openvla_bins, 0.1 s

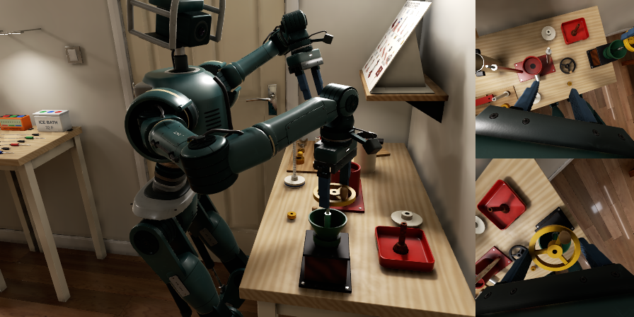R 214 75 839, 6 92 39, -62 34 -71, 90. L 225 -193 1120, 30 94 14, -68 32 -66, 60. Base. Camera 633, -6 -92 -38

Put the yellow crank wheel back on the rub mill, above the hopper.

125 128 132 128 128 128 185 128 128 128 128 128 128 138 128 128 128
